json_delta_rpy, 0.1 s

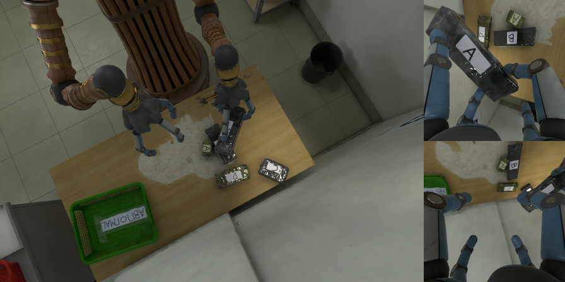R 661 -169 1176, 43 14 -89, 68 60 42, 127, tips 0 -74 179, 74 0 179, 0 73 179, -73 0 179. L 692 108 1035, 45 -6 -89, -66 -69 -29, 61, tips 0 40 178, 123 0 175, 1 -41 178, -116 0 177. Camera 895 -89 2082, -14 6 -99, 47 88 -1

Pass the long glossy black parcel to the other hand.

{"right": {"position": {"x": 0.8, "y": 2.2, "z": 3.0}, "rotation": {"roll": -0.3, "pitch": -0.1, "yaw": 0.7}}, "left": {"position": {"x": 0.5, "y": -3.7, "z": 9.1}, "rotation": {"roll": 0.9, "pitch": -0.6, "yaw": -4.0}, "grip": 0.24}}
